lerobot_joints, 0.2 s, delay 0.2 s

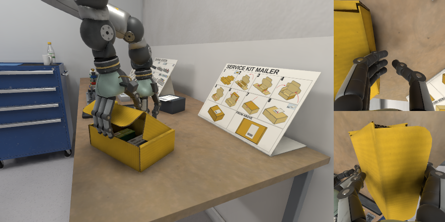R joints 103 9 -122 98 -58 -6 -3, 549 -23 122, 26 1 -97, -97 -3 -26, 113, tips 0 -66 145, 23 65 146, 0 65 146, -23 65 146. L joints 90 -8 -135 39 -47 32 -32, 706 15 76, 11 -12 -99, 99 -6 11, 9, tips 0 15 145, 23 -12 146, 0 -12 146, -23 -12 146. Torso joints 787. Base. Camera 235 -429 310, 75 59 -31, 62 -78 3
{"right_j1.pos": 103.4, "right_j2.pos": 8.7, "right_j3.pos": -122.2, "right_j4.pos": 98.1, "right_j5.pos": -57.7, "right_j6.pos": -5.9, "right_j7.pos": -3.3, "right_grip.pos": 90, "right_thumb_x.pos": 0.0, "right_thumb_y.pos": -65.6, "right_thumb_z.pos": 145.0, "right_index_x.pos": 23.0, "right_index_y.pos": 65.3, "right_index_z.pos": 146.0, "right_middle_x.pos": 0.0, "right_middle_y.pos": 65.1, "right_middle_z.pos": 146.0, "right_ring_x.pos": -23.0, "right_ring_y.pos": 65.5, "right_ring_z.pos": 146.1, "left_j1.pos": 90.0, "left_j2.pos": -7.8, "left_j3.pos": -135.4, "left_j4.pos": 38.6, "left_j5.pos": -47.0, "left_j6.pos": 31.8, "left_j7.pos": -31.6, "left_grip.pos": 7, "left_thumb_x.pos": 0.0, "left_thumb_y.pos": 15.2, "left_thumb_z.pos": 145.0, "left_index_x.pos": 23.0, "left_index_y.pos": -12.4, "left_index_z.pos": 146.4, "left_middle_x.pos": 0.0, "left_middle_y.pos": -11.5, "left_middle_z.pos": 146.0, "left_ring_x.pos": -23.0, "left_ring_y.pos": -11.6, "left_ring_z.pos": 146.3, "t1.pos": 786.6, "forward.pos": 0.0, "left.pos": 0.0, "turn_left.pos": 0.0}

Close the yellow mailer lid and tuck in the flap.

{"right_j1.pos": 102.3, "right_j2.pos": 7.6, "right_j3.pos": -122.7, "right_j4.pos": 91.2, "right_j5.pos": -56.6, "right_j6.pos": -3.6, "right_j7.pos": -7.9, "right_grip.pos": 88, "right_thumb_x.pos": 0.0, "right_thumb_y.pos": -65.7, "right_thumb_z.pos": 145.0, "right_index_x.pos": 23.0, "right_index_y.pos": 62.4, "right_index_z.pos": 147.0, "right_middle_x.pos": 0.0, "right_middle_y.pos": 62.1, "right_middle_z.pos": 147.0, "right_ring_x.pos": -23.0, "right_ring_y.pos": 61.9, "right_ring_z.pos": 147.0, "left_j1.pos": 89.9, "left_j2.pos": -7.7, "left_j3.pos": -135.4, "left_j4.pos": 38.8, "left_j5.pos": -47.0, "left_j6.pos": 31.6, "left_j7.pos": -31.6, "left_grip.pos": 9, "left_thumb_x.pos": 0.0, "left_thumb_y.pos": 15.1, "left_thumb_z.pos": 145.0, "left_index_x.pos": 23.0, "left_index_y.pos": -13.4, "left_index_z.pos": 146.3, "left_middle_x.pos": 0.0, "left_middle_y.pos": -14.6, "left_middle_z.pos": 147.1, "left_ring_x.pos": -23.0, "left_ring_y.pos": -15.0, "left_ring_z.pos": 147.1, "t1.pos": 786.5, "forward.pos": 0.0, "left.pos": 0.0, "turn_left.pos": 0.0}
